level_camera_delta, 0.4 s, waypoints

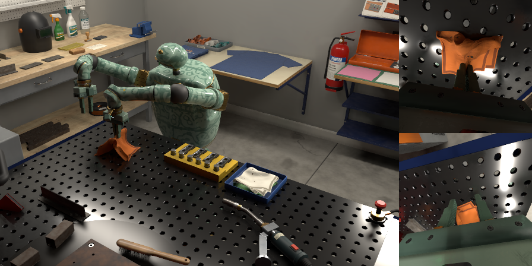R -553 874 1890, 4 97 -23, 55 17 82, 40. L -379 930 1732, 0 100 1, -90 0 44, 3. Base. Camera 1026, 0 47 88, 100 -1 0

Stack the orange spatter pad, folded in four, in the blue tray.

R500500500 L512444495498506501497 B500500500
